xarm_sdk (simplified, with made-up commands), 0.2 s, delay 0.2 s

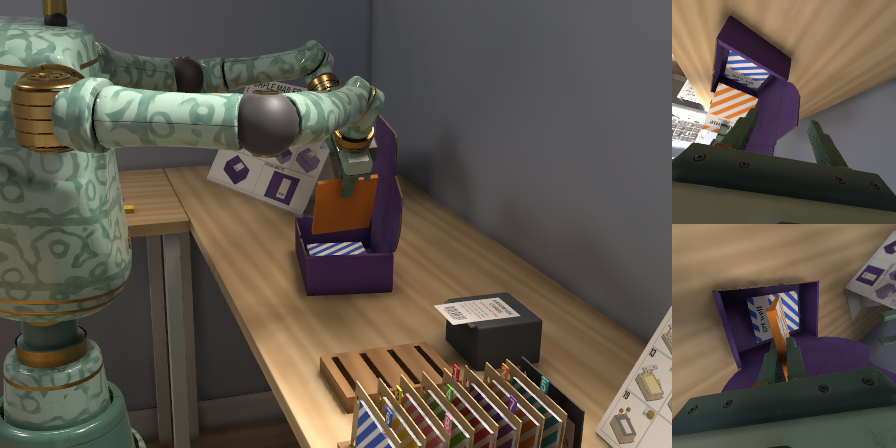R 546 -25 192, 4 53 -84, -5 85 53, 9. L 615 239 215, 23 -64 -73, 94 33 1, 70. Base. Camera 161 -1582 647, 22 92 -31, 97 -23 1
right.set_servo_cartesian([545.9, -24.5, 192.0, 147.8, 3.3, -178.8])
right.set_gripper_position(67)
left.set_servo_cartesian([615.0, 238.6, 214.8, 179.3, 43.0, 108.7])
left.set_gripper_position(538)
base.move(0.0, 0.0, 0.0)

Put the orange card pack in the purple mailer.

right.set_servo_cartesian([549.4, 21.2, 159.8, 140.7, 0.3, -185.4])
right.set_gripper_position(60)
left.set_servo_cartesian([614.8, 238.3, 215.2, 179.3, 43.0, 108.6])
base.move(0.0, -0.1, 0.0)
